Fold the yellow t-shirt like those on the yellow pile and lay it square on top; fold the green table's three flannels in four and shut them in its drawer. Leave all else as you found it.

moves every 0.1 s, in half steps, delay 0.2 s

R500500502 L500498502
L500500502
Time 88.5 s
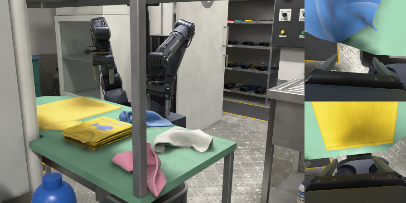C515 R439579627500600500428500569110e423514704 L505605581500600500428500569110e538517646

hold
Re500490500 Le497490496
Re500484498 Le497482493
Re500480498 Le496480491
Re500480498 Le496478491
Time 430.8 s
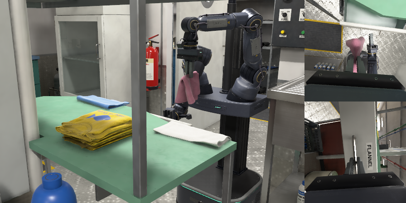C515 R508631603452512413492401491010e564551658 L541569600500600500424500565009e615506628

R510500512
R509500511
R509500511
R509500511
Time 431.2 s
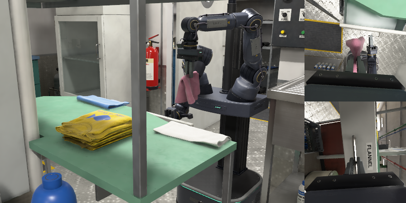C515 R510631605452512413492401491010e565550658 L541569600500600500424500565009e615506628

R510500512
R510500512
R509500511
R509500511
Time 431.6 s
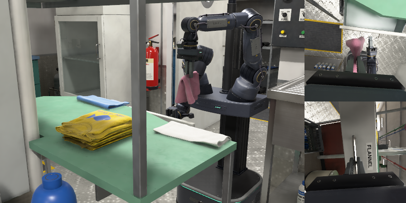C515 R512631607452512413492401491010e566550658 L541569600500600500424500565009e615506628

R509500511
R509500511
R509500511
R510500512
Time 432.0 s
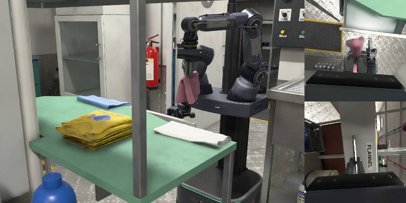C515 R514631609452512413492401491010e567550658 L541569600500600500424500565009e615506628

R510500512
R509500511
R509500511
R509500511
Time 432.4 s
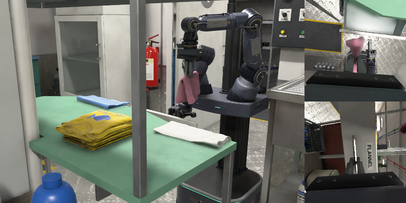C515 R515631610452512413492401491010e568550658 L541569600500600500424500565009e615506628

R509500511
R509500511
R510500512
R510500512
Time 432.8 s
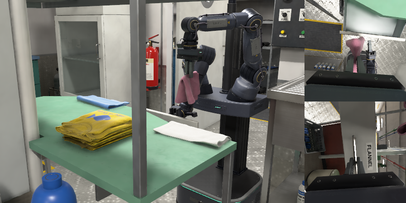C515 R517631612452512413492401491010e569550659 L541569600500600500424500565009e615506628

R509500511
R509500511
R509500511
R510500512
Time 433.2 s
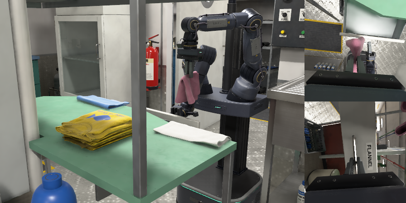C515 R518631614452512413492401491010e570550659 L541569600500600500424500565009e615506628

R509500511
R509500511
R509500511
R510500512
